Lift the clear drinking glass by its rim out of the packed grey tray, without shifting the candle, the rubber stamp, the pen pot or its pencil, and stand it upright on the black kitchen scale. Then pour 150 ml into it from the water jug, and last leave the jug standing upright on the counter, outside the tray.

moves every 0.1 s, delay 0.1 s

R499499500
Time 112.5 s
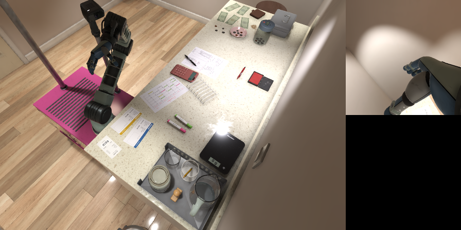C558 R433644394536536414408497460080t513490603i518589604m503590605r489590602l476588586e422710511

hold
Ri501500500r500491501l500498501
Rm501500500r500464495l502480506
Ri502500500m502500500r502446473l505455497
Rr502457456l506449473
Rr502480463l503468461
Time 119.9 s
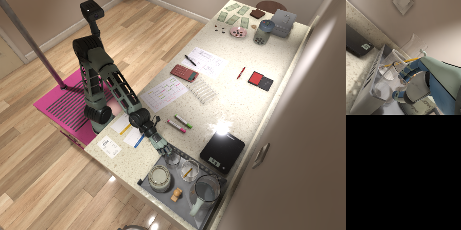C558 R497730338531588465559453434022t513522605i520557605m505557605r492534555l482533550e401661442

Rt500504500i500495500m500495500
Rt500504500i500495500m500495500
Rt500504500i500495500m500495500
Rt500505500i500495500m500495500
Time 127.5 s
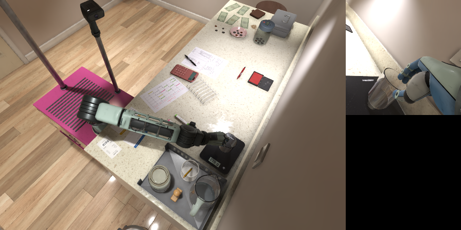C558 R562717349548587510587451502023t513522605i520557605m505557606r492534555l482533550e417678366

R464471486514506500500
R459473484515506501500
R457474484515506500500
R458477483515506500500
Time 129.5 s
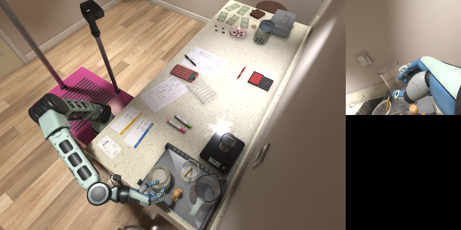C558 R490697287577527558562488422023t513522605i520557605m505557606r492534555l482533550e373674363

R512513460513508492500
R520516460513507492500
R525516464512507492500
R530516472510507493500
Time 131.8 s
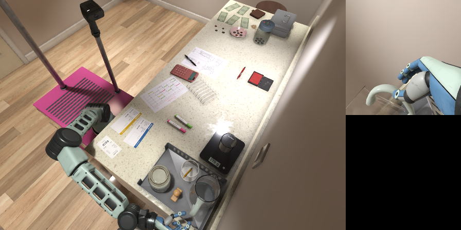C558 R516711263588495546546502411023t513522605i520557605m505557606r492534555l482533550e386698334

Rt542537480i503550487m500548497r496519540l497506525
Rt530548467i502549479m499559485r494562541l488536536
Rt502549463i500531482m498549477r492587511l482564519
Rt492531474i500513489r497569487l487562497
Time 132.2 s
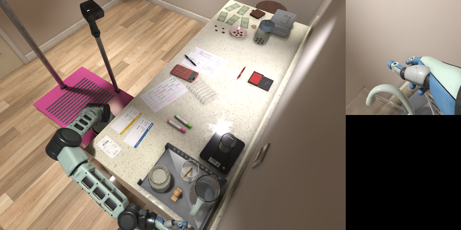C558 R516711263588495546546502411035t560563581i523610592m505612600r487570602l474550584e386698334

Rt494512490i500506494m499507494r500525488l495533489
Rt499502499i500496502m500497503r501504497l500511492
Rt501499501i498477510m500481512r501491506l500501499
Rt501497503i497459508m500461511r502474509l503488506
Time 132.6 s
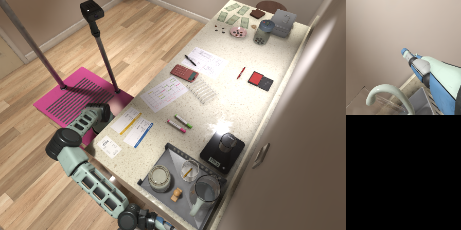C558 R516711263588495546546502411022t553584563i522614587m503624591r485616588l466599576e386698334

Rt502496503i498462500m501453502r503458505l506470507
Ri499474493m501465494r503461496l507464500
Rr501478494l504475496
Rt500499501m500494497l502488496
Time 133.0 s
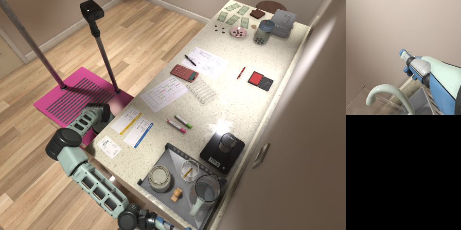C558 R516711263588495546546502411000t554581566i520570589m504574595r489571592l472566581e386698334

Rt500500501r500497498l500495498
R501498502l500497498
R506499505
R513499508
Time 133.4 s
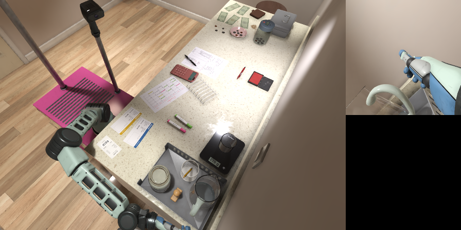C558 R516711263589495546546502411000t554580567i519568588m504571594r489566589l473558577e386698334

R518499511
R520499513
R519498515
R518497516
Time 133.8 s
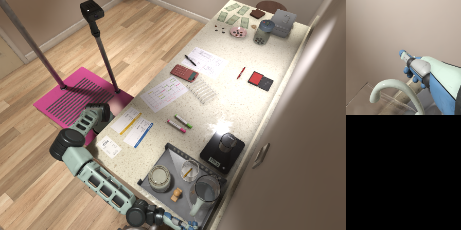C558 R525711269588495546547502412000t554581567i519568588m504571594r489566589l473558577e390699334

R513497516
R507498515
R503497511
R502498509
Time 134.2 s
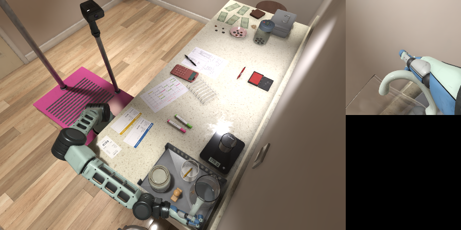C558 R529711274588495546547502412000t554581567i519568588m504571594r489566589l473559577e391698335

hold
hold
R499498501
hold
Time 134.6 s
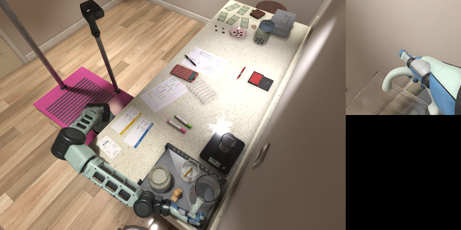C558 R529711275588495546547502412000t554581567i519568588m504571594r489566589l473558577e391698335

Ri500490495m500490494r501490495l501492495
Ri499489494m500488493r501488494l502491494
Ri499489494m500489493r500489493l500501500
Ri500491493m500490492r500491492
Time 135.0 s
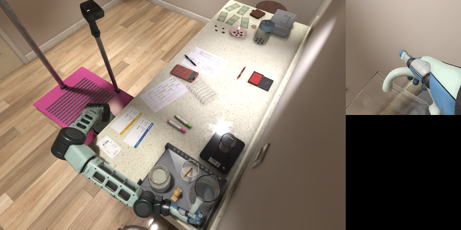C558 R529711275588495546547502412000t554581567i519557582m504560587r490555583l475552573e391697335

Ri500492492m500491491r500492491
Ri500493492m500492491r500493491
Ri500495491m500494491r500494491
Ri500501501m500494490r500495491
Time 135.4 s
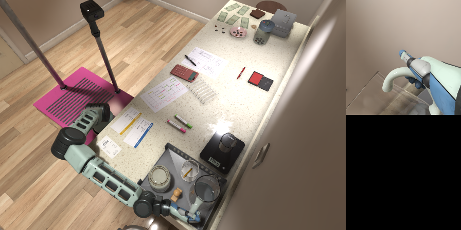C558 R529711275588495546547502412000t554581567i519548573m504549576r490546571l473557576e391697335

Rm500494490r500495490
Rm500494490r500495490
Rm500495490r500497494
Ri500499499m500501500r501500500l500496497
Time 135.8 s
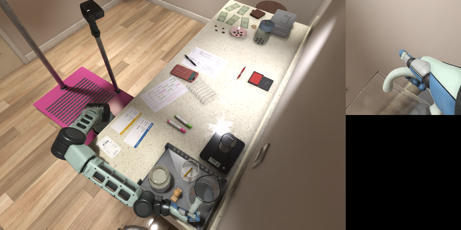C558 R529711275588495546547502412000t554581567i519551576m504542563r490540561l473557576e391697335

Rm500500499r500500499
Rt499500500i500498498m500500499
Ri500498497m500500498l501497498
Rt498501499i500497496m500500497r500500498l501497498
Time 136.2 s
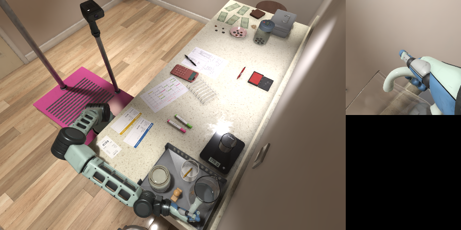C558 R529711275588495546546502411000t553581567i519549574m504542562r490540560l474553572e391697335

Rt497502499r500500498l501497498
Rt496502499i500498497m500500497r500500497l500497498
Rt496502499i500498497m500500497
Ri500498497m500500497r500500497
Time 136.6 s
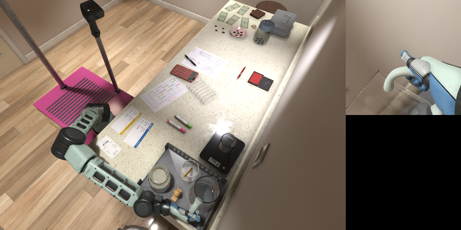C558 R529711275588495546546502411000t549583566i519546569m504542560r490539558l474549570e391697335

Rt497501499i500498497m500500497l500499499
Ri500499497m500500497r500500497
R499496501501500499500i500499497m500500497l500499499
R501493501503500498500t499500500i500499497m500500497
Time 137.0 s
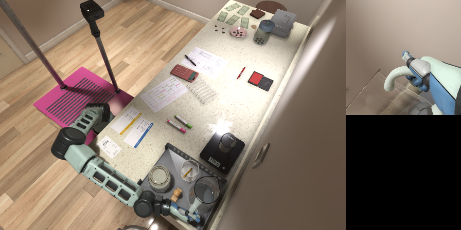C558 R530710275588494546546503411000t546584565i519544566m504541557r490539556l474548569e391698335

R502490501504500497500i500499497m500500497r500500498l500499499
R503485502505500497500i500499497m500500497r500500498
R504478502505500497500i500499497m500500497r500500498l500499499
R504471503504499497500r500500498
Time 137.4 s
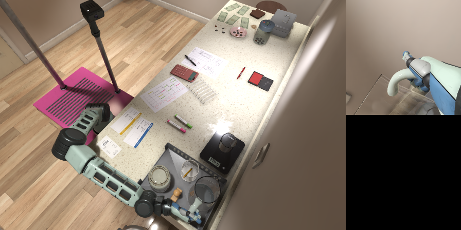C558 R531705275588487545546507412000t546584565i518542567m504540556r490539554l474547568e392698335

R502463503m500501497r500500498l501499499
R500456503i501500494r500500498
R500454502501501499500m500501496r500500498l500499499
R500456503502501499500r500500498l500499499
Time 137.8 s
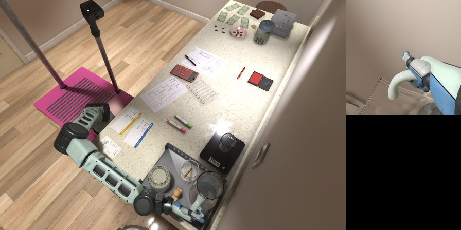C558 R531692275588486546547507412000t546584565i518540566m504539555r490539552l475547567e394693339

R500461502
R500468502i500500495r500500498l500499499
R500475501m500501496l500499499
R500479502i500501494
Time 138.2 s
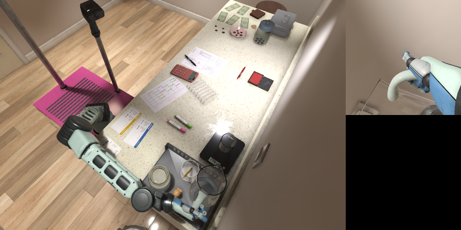C558 R532677275588485546547508412000t546584565i518539565m504538554r490539551l475545566e399688346

R499487502502500499500i501501494r500500498l500499499
Rl500499499
Ri501501494
Rm501501496r500501498l500499499
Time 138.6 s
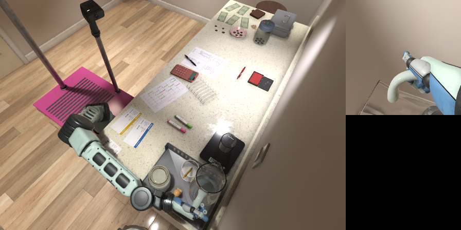C558 R531674275588485546547508412000t546584565i518538564m504537553r490538550l475545565e400688346

R500495503i500501494
R501491509l500499499
R501485516m500502496r500501498
R500479525503503500500i501501494l500499499
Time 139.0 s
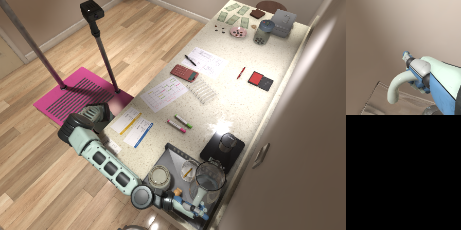C558 R532672278588485546547507412000t546584565i518537564m504536552r490538549l475544564e399686348

R498476532503506500500
R497474540502510500500r500501498l501499499
R497474544502513501500i501501494
R498475544500514503500l500499499
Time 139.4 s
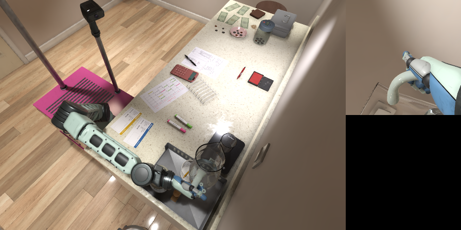C558 R531662293593485533534508406000t546584565i518536563m504536552r490538549l475543563e392675362

R500478541497514506500m500502496l500499499
R501482537495512509500i500502494r500501498e504477549
R503485535493510510500l500499499e504484538
R504489529493509511500e501491525
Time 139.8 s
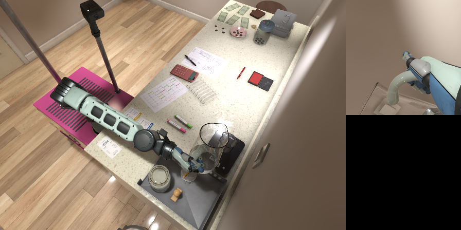C558 R531655307598497517518503402000t546584565i518535562m504536551r490537549l475542562e393667378

R505493529494509512500i501502494l500499499
R507496528494508513500r500501498l500499499
R506497525493508513500e506496515
R507499525494508513500l500499499e509496515
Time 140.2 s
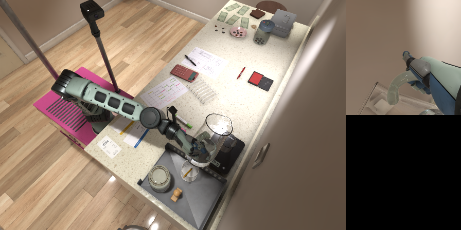C558 R534654317599516504505493400000t546584565i518535562m504536551r490537548l475541561e393664387

R508500524494508513500i501501494m501502496l500499499e508499508
R507502519495508514500e510501502
R507503519495509514500l500499499e512502500
R508505519495509514500m500502496e514503497
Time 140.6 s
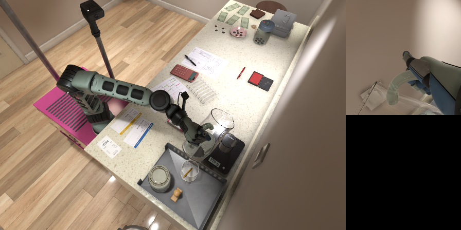C558 R537656326593536489495482402000t546584565i518535560m504535550r490537548l475541560e396662392

R508506518496508515500i500501495l500499499
R508507516496508515500l500499499
R508509515496509515500t502499501i500501495r499501498
R509510515497509515500t504499501l500499499
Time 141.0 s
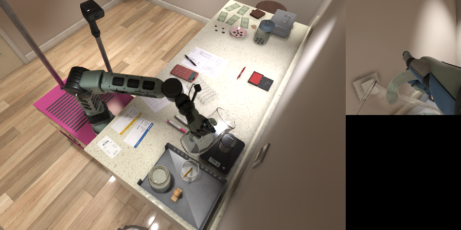C558 R541662332581552474487473405000t546584565i518534559m504535550r490537548l475540559e403664391

R508510514498509515500t506498501
R508513514498509516500t507497501i501501495m500502496l500500499
R508515514498510516500r500501497l500500499
R507515514499510513500
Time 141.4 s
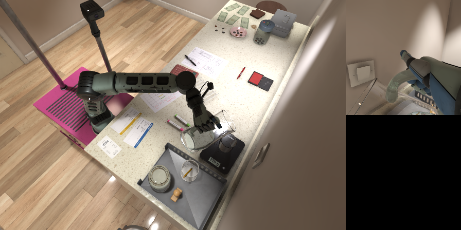C558 R545670338561568460480464409000t553581567i519534558m504535549r489536548l475539558e417668389

R505517514500510511500l500500499
R501518515501510507500
R499519515501510504500l500500499
R498516514501508503500l500500499
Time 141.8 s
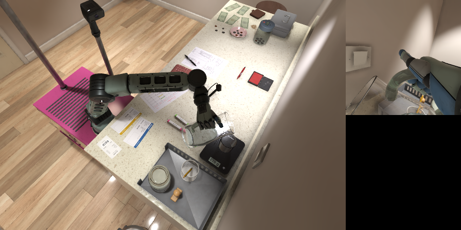C558 R547680344549573452470462413000t555580567i519534557m504535548r489536548l475539557e426671390

R498512511501506502500i500500496
R498506509501504501500l500500499
R498503506l500500499
R498500503502501502500
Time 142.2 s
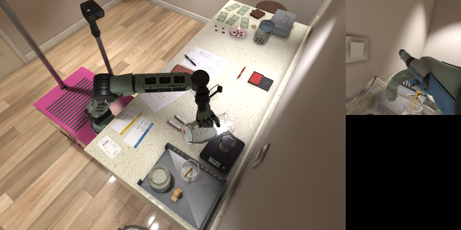C558 R546685347546573449465462415000t555580567i519534556m504535548r489536548l475539556e428672391

Rl500500499
Rl500500499
R498495502501500503500
Rl500500499
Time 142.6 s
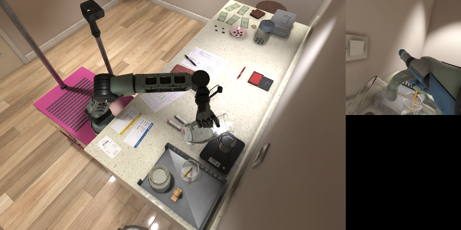C558 R546686347544573449465462415000t555580567i518534556m504535548r489536548l475539555e428672391

hold
R498496501501500502500l500500499
hold
Rl500500499
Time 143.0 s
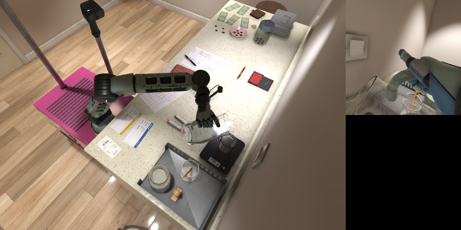C558 R546686347544573448465461415000t555580567i518534556m504535548r489536548l475539554e428672391

R499497501500500504500
R500500498499500507500
R501502496497499510500l500500499
R501502496497499510500r500502497
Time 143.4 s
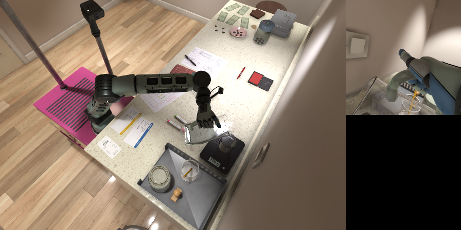C558 R547687346539575446469455416000t555580567i518534556m504535548r489536547l475539554e430673390

R502501497497499510500
R502502496497500510500
R502502496497500510500
R502502496496500511500l500500499
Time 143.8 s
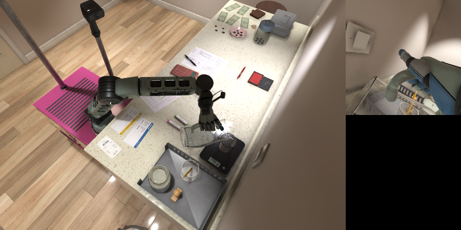C558 R548690343530575441475447419000t555580566i518534556m504535548r489535547l476539554e433675390

R503501498497500511500m501502496
R505501500499500511500
R505499502500500510500
R503496502501500508500
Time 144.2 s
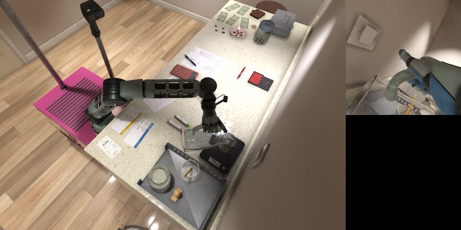C558 R550692342521576438482441421000t555580566i518534556m504534548r489535547l476539554e437677389

R502493503501500507500
R502493502501500506500
R501494501501500505500
hold
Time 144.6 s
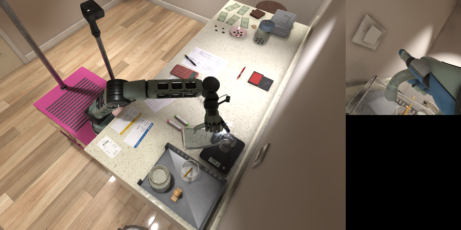C558 R551691342516577438486440421000t555580566i518534556m504534548r489535547l476538554e441680390

hold
hold
R499495502501500503500
hold
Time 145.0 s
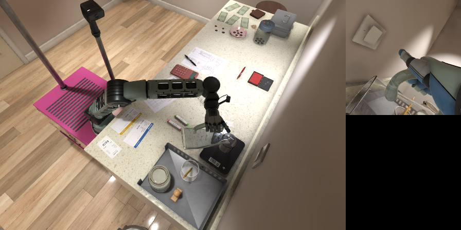C558 R552691342516577438486440421000t555580566i518534556m504534548r489535547l476538554e441680390

hold
hold
hold
R500495502501500504500
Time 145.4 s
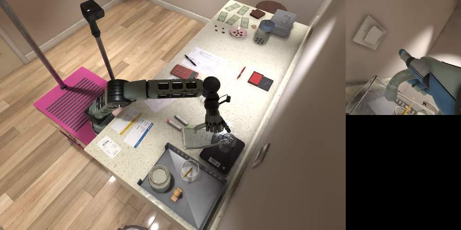C558 R552691342515577438486440421000t555580566i518534556m504534548r489535547l476538554e441680390

R501494502501500506500
hold
R499495501
hold
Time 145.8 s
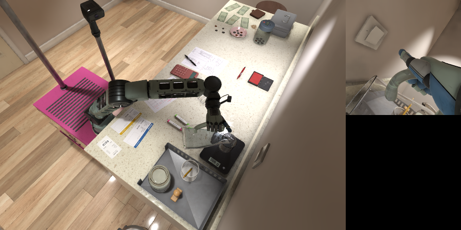C558 R552691342513578438488439421000t555580566i518534556m504534548r489535547l476538554e442681390

hold
hold
hold
hold
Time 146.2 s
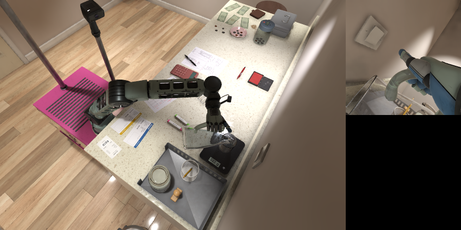C558 R552691342513578438488439421000t555580566i518534556m504534548r489535547l476538554e442681390

R498496501
hold
hold
hold
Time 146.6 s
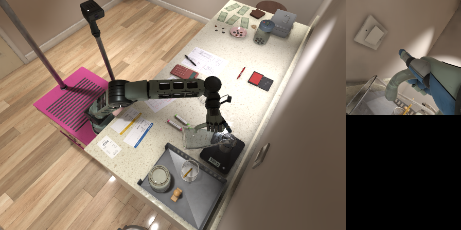C558 R552691342513578438488439421000t555580566i518534556m504534548r489535547l476538554e442681390

hold
hold
hold
hold
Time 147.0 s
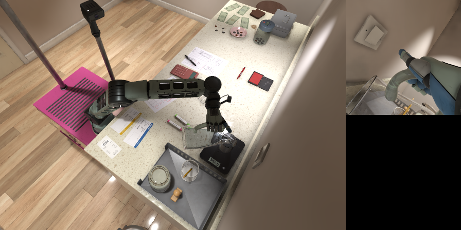C558 R552691342513578438488439421000t555580566i518534556m504534548r489535547l476538554e442681390

R499495502500500504500
R500495502500500505500
hold
hold
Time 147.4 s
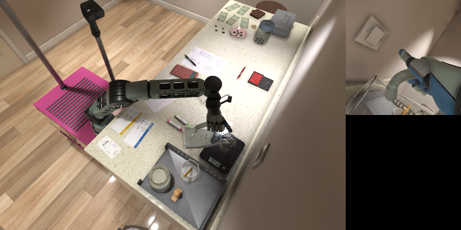C558 R552690342511577438490438422000t555580566i518534556m504534548r489535547l476538554e443681390

hold
hold
hold
hold
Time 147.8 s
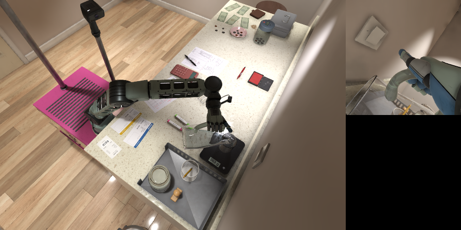C558 R552690342511577438490438422000t555580566i518534556m504534548r489535547l476538554e443681390

hold
R499495502
R500495502501500503500
hold
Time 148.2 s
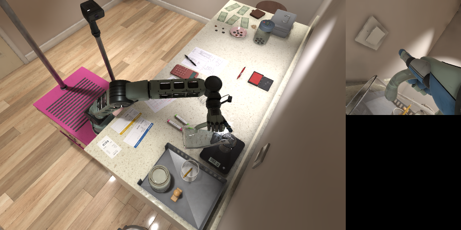C558 R553690342511577438490438422000t555580566i518534556m504534548r489535547l476538554e443681390

hold
R498496501
hold
hold
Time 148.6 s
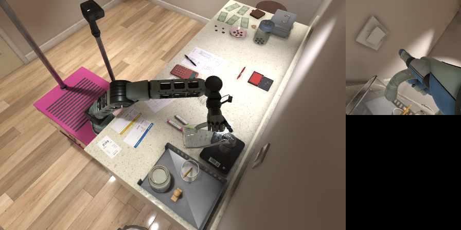C558 R553690342511577438490438422000t555580566i518534556m504534548r489535547l476538554e443681390

hold
hold
hold
hold
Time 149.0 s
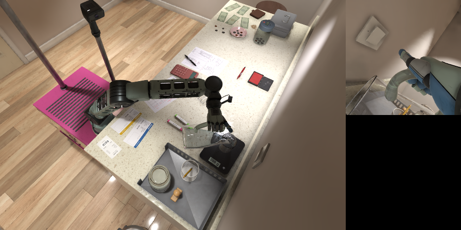C558 R553690342511577438490438422000t555580566i518534556m504534548r489535547l476538554e443681390

hold
R499496502501500503500
R500495502
R499495502501500503500
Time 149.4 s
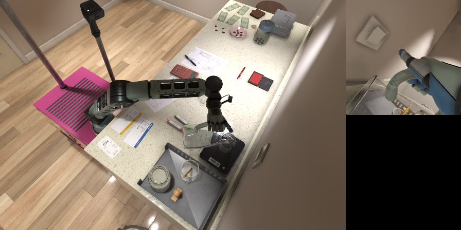C558 R553690342510577438490438422000t555580566i518534556m504534548r489535547l476538554e443681390

R498496501
R497497501501500501500
R496498501501500499500
R491501501502500495500
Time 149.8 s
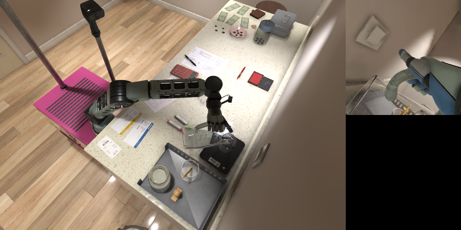C558 R552690342512577438489439422000t555580566i518534556m504534548r489535547l476538554e443681390

R487503501502500490500
R486497501502500488500
R487490500502500488500e480490497
R489487501502500491500
